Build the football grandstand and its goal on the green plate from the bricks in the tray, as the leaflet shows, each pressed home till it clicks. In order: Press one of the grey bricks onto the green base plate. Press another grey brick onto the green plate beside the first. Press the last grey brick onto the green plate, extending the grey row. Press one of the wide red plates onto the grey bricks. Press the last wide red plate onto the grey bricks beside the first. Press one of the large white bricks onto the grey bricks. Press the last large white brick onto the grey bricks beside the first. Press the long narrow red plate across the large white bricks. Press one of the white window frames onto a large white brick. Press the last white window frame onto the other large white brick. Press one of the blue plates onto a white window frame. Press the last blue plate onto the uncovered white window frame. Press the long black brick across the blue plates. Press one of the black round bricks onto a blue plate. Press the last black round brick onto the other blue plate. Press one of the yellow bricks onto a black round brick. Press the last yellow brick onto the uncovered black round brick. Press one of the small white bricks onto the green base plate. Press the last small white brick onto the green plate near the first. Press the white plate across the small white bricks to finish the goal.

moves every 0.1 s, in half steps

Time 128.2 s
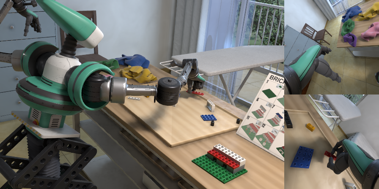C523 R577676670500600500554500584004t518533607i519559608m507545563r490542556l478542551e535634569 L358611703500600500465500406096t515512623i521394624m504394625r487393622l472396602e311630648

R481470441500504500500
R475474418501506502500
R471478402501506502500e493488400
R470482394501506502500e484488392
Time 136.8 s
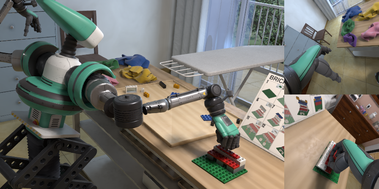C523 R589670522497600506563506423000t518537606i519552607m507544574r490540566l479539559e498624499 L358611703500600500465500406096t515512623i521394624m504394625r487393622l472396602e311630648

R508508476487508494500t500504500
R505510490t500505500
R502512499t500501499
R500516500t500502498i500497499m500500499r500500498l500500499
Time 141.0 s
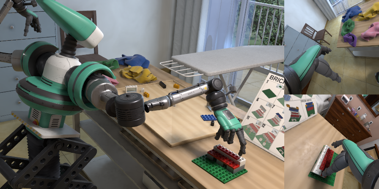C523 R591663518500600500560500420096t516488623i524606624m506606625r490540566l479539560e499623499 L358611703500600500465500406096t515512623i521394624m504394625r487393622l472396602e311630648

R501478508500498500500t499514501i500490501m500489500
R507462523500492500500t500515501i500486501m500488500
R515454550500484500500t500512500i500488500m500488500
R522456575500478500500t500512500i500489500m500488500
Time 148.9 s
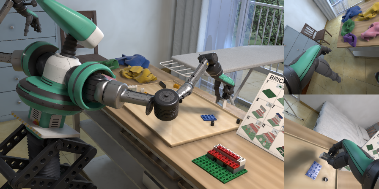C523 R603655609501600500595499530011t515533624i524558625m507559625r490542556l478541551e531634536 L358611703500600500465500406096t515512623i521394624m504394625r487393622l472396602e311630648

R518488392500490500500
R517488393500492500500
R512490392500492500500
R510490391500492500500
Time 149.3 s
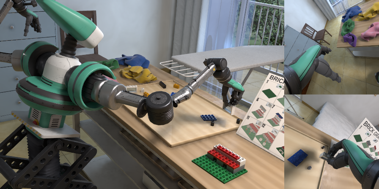C523 R606653587501600500593499537011t515533624i524558625m507559625r490542556l478541551e524631522 L358611703500600500465500406096t515512623i521394624m504394625r487393622l472396602e311630648

R505490391500490500500t503515495m499493497r500501499
R503492390500490500500
R501494390500492500500
R496496390500492500500
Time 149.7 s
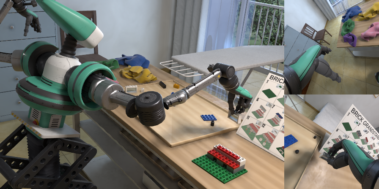C523 R607651564501600500590499543011t516533624i524558625m506559624r490543556l478541551e515627511 L358611703500600500465500406096t515512623i521394624m504394625r487393622l472396602e311630648

R494498391500492500500e460488464
R492500390501490502500e460494468
R489502393501490502500e461494472
R486502392500492500500e464492473
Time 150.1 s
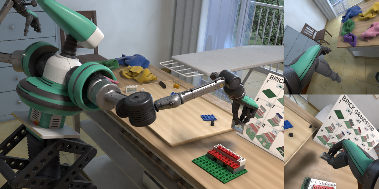C523 R605651541501600501587499549011t516533624i524558625m506559624r490543556l478541551e506624504 L358611703500600500465500406096t515512623i521394624m504394625r487393622l472396602e311630649

R483508395500492500500
R482512404500492500500
R484518420500494500500
R488518440500496500500
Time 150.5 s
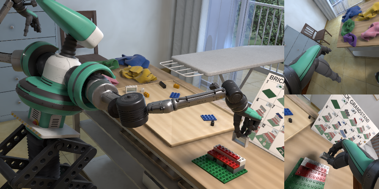C523 R601654521501600501585499553011t516533624i524558625m506559624r490543556l478541551e500624500 L358611703500600500465500406096t515512623i521394624m504394625r487393622l472396602e311630648

R492518462
R495516481498498501500
hold
R499502498
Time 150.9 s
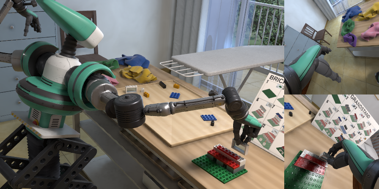C523 R600657515501600500584499555011t516533624i524558625m506559624r490543556l478541551e499624499 L358611703500600500465500406096t515512623i521394624m504394625r487393622l472396602e311630648

hold
hold
R497504499502498499500
R496508500504496499500
R496508500
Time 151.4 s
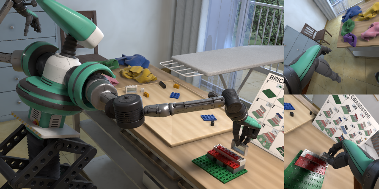C523 R599658515501600502583498556011t516533624i524558625m506559624r490543556l478541551e498624499 L358611703500600500465500406096t515512623i521394624m504394625r487393622l472396602e311630648

R498508501
R500510500
R500512500
R500510500
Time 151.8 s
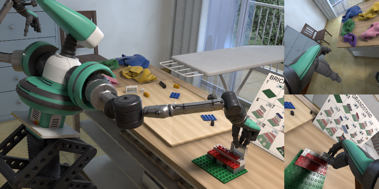C523 R599660515501600502583498556011t516533624i524558625m506559624r490543556l478541551e498624498 L358611703500600500465500406096t515512623i521394624m504394625r487393622l472396602e311630648

R500508500
R500506500
R500506500
hold
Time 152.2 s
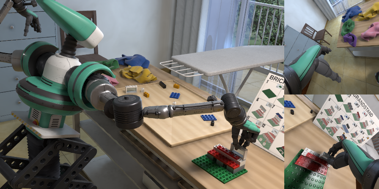C523 R599662515501600502583498556011t516533624i524558625m506559624r490543556l478541551e497624498 L358611703500600500465500406096t515512623i521394624m504394625r487393622l472396602e311630648

hold
hold
R500506500t502521492i497488496m499490496
R498510501t503525491i497487495m499489495
R498512501
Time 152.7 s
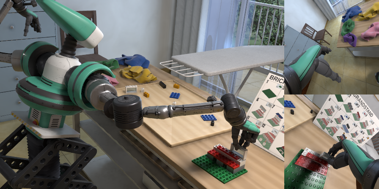C523 R599662515502600502583498556010t515533624i523558625m506559624r490543556l478541551e497624498 L358611703500600500465500406096t515512623i521394624m504394625r487393622l472396602e311630648

R500516500
R501520497t504525490i498486495
R501520497
R500518500
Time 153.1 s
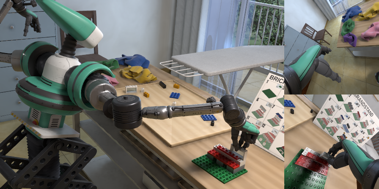C523 R599663515502600502583497556010t515534624i525558625m506559624r490543556l478541551e497625498 L358611703500600500465500406096t515512623i521394624m504394625r487393622l472396602e311630648

hold
R500510500
R500504500
R500504500
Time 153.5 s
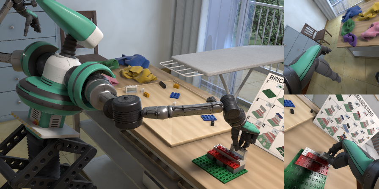C523 R599663515502600502583498556010t515533624i525558626m506559624r490543556l478541551e497625498 L358611703500600500465500406096t515512623i521394624m504394625r487393622l472396602e311630648

hold
hold
R500500500500500500500
hold
hold
hold
R500500500
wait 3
Rt502518494i497490496m500492497
R500502500t501505499i499497499m500498499
R500504500t500499500i500501500m500501500
R500506500t500499500i501501500m500501500
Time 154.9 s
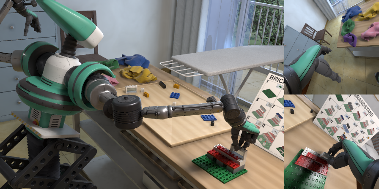C523 R599663515502600502583497556013t515532624i525559626m506560625r490543556l478541551e497624498 L358611703500600500465500406096t515512623i521394624m504394625r487393622l472396602e311630648

Rt500499500i500502500m500502500
Rt500498500i500502500m500502500
Rt500494500i500508500m500506500r500499502l500499501
R500498500t500491500i500510500m500508500r500498504l500499503
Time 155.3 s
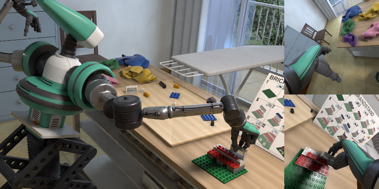C523 R599663515502600502583498556022t515527624i525564626m506565625r490542557l478541552e497625498 L358611703500600500465500406096t515512623i521394624m504394625r487393622l472396602e311630648

Rt500494500r500498507
Rt500498500i499503499l501499505
hold
Ri499500500r500500502l500500503
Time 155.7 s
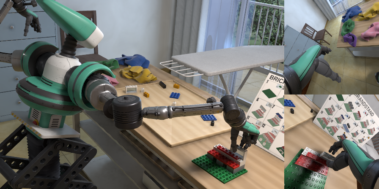C523 R599663515502600502583498556031t515524624i524570625m506570625r490540563l479540557e497625498 L358611703500600500465500406096t515512623i521394624m504394625r487393622l472396602e311630648

Rr500500502l500500502
Rr500500502l500500502
R500498500r500500502
R500494500
R500488500
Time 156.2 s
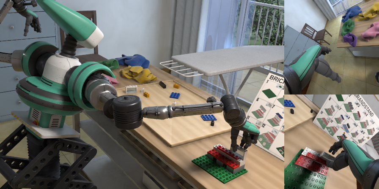C523 R599663515502600502583497556031t515524624i524570626m506570625r490540566l478540559e497624498 L358611703500600500465500406096t515512623i521394624m504394625r487393622l472396602e311630648

R500480500l501499501
R496472501500498500500
R485462512500496500500
R472460528498492501500
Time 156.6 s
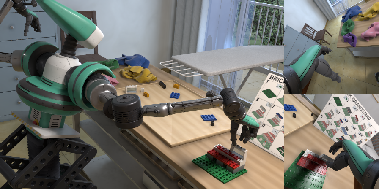C523 R598656517502600502582497557031t515524624i524570626m506570625r490540566l479539560e497624498 L358611703500600500465500406096t515512623i521394624m504394625r487393622l472396602e311630648

R453466550498486501500
R437478569501482502500
R430486579501480502500
R427492582500480500500
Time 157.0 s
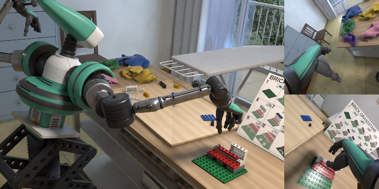C523 R585652531501600501574498567031t515524624i524570626m506570625r490540566l479539560e490622495 L358611703500600500465500406096t515512623i521394624m504394625r487393622l472396602e311630648

R427496584500480500500
R427496584501478502500
R430498585501478502500
R431498587501478502500
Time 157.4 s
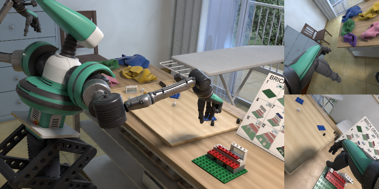C523 R570651549501600501563499578031t515524624i524570626m506570625r490540566l479539560e483621493 L358611703500600500465500406096t515512623i521394624m504394625r487393622l472396602e311630648

R431500587501478502500e495508498
R432500586503478501500
R435502587503478501500
R436502589501480502500
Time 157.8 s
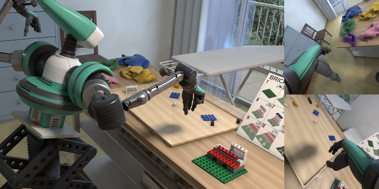C523 R556651567501600502550498587031t515524624i524570626m506570625r490540566l479539560e482622492 L358611703500600500465500406096t515512623i521394624m504394625r487393622l472396602e311630648

R436502589500480500500
R436502589500478500500
R438504590501478502500
R439504592501478502500
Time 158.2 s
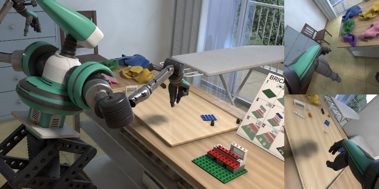C523 R543652586500600501536499593031t515524624i524570626m506570625r490540566l479539560e488622494 L358611703500600500465500406096t515512623i521394624m504394625r487393622l472396602e311630648

R441504591500480500500e559510525
R441504591500480500500
R443504591502478499500
R443506593502478499500
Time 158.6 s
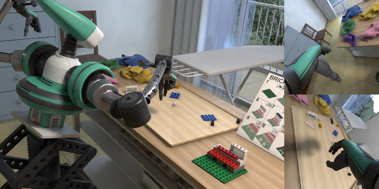C523 R531653606501600501521499598031t515524624i524570626m506570625r490540566l479539560e502624501 L358611703500600500465500406096t515512623i521394624m504394625r487393622l472396602e311630648

R444506594500480500500
R444508594500480500500
R446508594500480500500
R449508595502480499500
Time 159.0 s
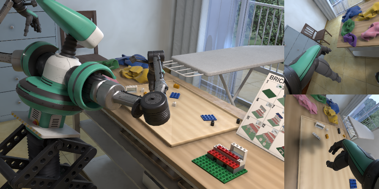C523 R519654626500600500507500600031t515524624i524570626m506570625r490540566l479539560e520629518 L358611703500600500465500406096t515512623i521394624m504394625r487393622l472396602e311630648

R449508595503478501500e564530610
R449508597500478500500e555522614
R451508596500480500500e543520616
R452510598502480499500
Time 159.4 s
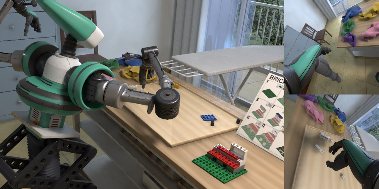C523 R509656646500600500492500600031t515524624i524570626m506570625r490540566l479539560e533635542 L358611703500600500465500406096t515512623i521394624m504394625r487393622l472396602e311630648

R454514597502480499500
R454516597502480499500
R457518594502480499500
R461518588502482499500
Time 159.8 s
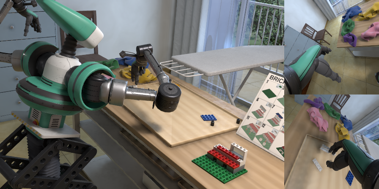C523 R499660666500600500477500597031t515524624i524570626m506570625r490540566l479539560e535639566 L358611703500600500465500406096t515512623i521394624m504394625r487393622l472396602e311630648

R470518572502486499500e491504572
R478518554502488499500
R487518533
R494516517503496501500
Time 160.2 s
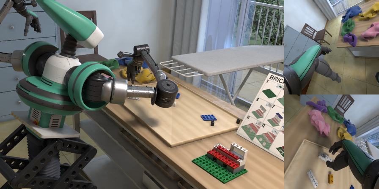C523 R495664676500600500470500595031t515524624i524570626m506570625r490540566l479539560e533640579 L358611703500600500465500406096t515512623i521394624m504394625r487393622l472396602e311630648

R498508507
R501502502
hold
hold
R502504499500502500500
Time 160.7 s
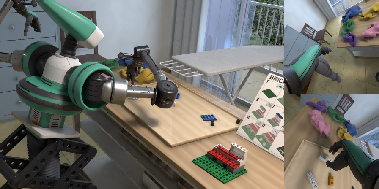C523 R495665677500600501470499595031t515524624i524570626m506570625r490540566l479539560e533641579 L358611703500600500465500406096t515512623i521394624m504394625r487393622l472396602e311630648

R503510501
R502518499
R500522500
R500522500
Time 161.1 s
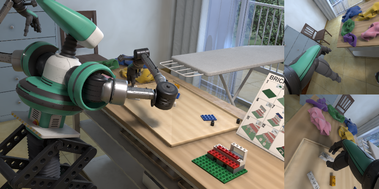C523 R495669677500600501470499595031t515524624i524570626m506570625r490540566l479539560e533642578 L358611703500600500465500406096t515512623i521394624m504394625r487393622l472396602e311630648

R500520500
R500516500
R500512500
R500508500
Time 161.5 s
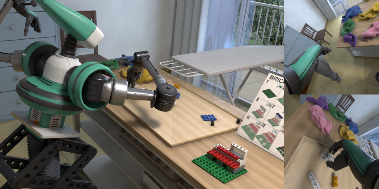C523 R495672677500600501470499595031t515524624i524570626m506570625r490540566l479539560e533644578 L358611703500600500465500406096t515512623i521394624m504394625r487393622l472396602e311630648

hold
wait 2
Rt500505500i500495500m500496500
hold
Ri500494500m500496500
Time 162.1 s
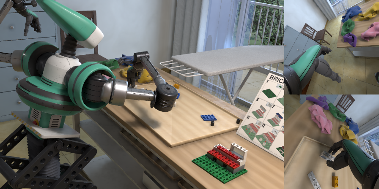C523 R495672677500600501470499595024t515527624i524566626m506567625r490540566l479539560e533644578 L358611703500600500465500406096t515512623i521394624m504394625r487393622l472396602e311630648

Rt500504500i500494500m500496500
Rt500504500i500494500m500496500
Rt500504500i500494500m500496500
Rt500504500i500494500m500496500
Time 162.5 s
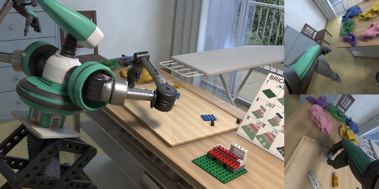C523 R495672677500600501470499595015t515531624i524560626m506562625r490540566l479539560e533644578 L358611703500600500465500406096t515512623i521394624m504394625r487393622l472396602e311630648

Rt500499500i500499499m501496500
Rm500496500
Rt501507498i499495498m500499499l500500499
Rt502515496i499492498m500498498r500500497l500500498
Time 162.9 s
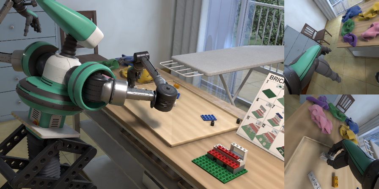C523 R495672677500600501470499595013t515530624i524558625m506559625r490540566l479539560e533644578 L358611703500600500465500406096t515512623i521394624m504394625r487393622l472396602e311630648

Rt502519494i498490497m500496497l501500497
Rt502517495m500494497r500500497
Rr500500497l501500497
R500498500r500500497
